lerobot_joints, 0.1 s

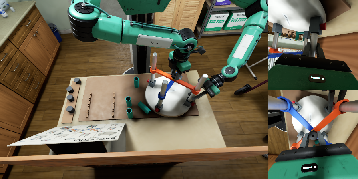R joints 87 3 -105 91 86 -75 164, 501 112 224, 1 1 -100, 96 27 1, 31. L joints 52 56 -85 90 142 -29 -91, 585 205 129, 26 -83 -50, 95 30 0, 23. Torso joints 775. Base. Camera 916 -107 766, -54 0 -84, 8 100 -5
{"right_j1.pos": 87.0, "right_j2.pos": 2.5, "right_j3.pos": -104.6, "right_j4.pos": 91.2, "right_j5.pos": 85.6, "right_j6.pos": -75.0, "right_j7.pos": 164.1, "right_grip.pos": 28, "left_j1.pos": 51.6, "left_j2.pos": 55.6, "left_j3.pos": -85.1, "left_j4.pos": 90.4, "left_j5.pos": 142.2, "left_j6.pos": -29.3, "left_j7.pos": -91.4, "left_grip.pos": 21, "t1.pos": 775.3, "forward.pos": 0.0, "left.pos": 0.0, "turn_left.pos": 0.0}

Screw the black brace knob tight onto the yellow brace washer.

{"right_j1.pos": 86.9, "right_j2.pos": 2.6, "right_j3.pos": -104.5, "right_j4.pos": 91.1, "right_j5.pos": 85.6, "right_j6.pos": -75.2, "right_j7.pos": 165.2, "right_grip.pos": 26, "left_j1.pos": 51.6, "left_j2.pos": 55.7, "left_j3.pos": -85.2, "left_j4.pos": 90.4, "left_j5.pos": 142.1, "left_j6.pos": -29.3, "left_j7.pos": -91.3, "left_grip.pos": 18, "t1.pos": 775.2, "forward.pos": 0.1, "left.pos": 0.0, "turn_left.pos": 0.0}
